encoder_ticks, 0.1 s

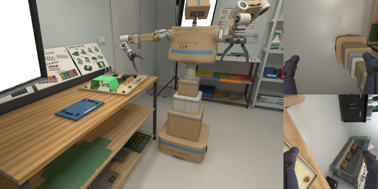R joints 40 82 -36 97 -62 40 45, 372 -364 191, 25 76 -59, 26 54 80, 126, tips 0 -74 146, 0 74 147. L joints 144 35 -134 100 -75 39 -126, 388 331 286, 0 0 -100, 0 -100 0, 126, tips 0 75 146, 0 -74 147. Torso joints 498. Base. Camera 1609 258 485, -83 -41 -38, -44 90 -2
2501,2987,1639,3153,1341,2497,2559,126,0,-74,146,0,74,147,3686,2444,527,3185,1196,2492,613,126,0,75,146,0,-74,147,498,0,0,2048

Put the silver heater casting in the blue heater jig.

2394,3125,1707,3187,1340,2465,2503,126,0,-74,146,0,74,147,3683,2444,526,3185,1198,2489,614,126,0,75,146,0,-74,147,499,0,0,2048
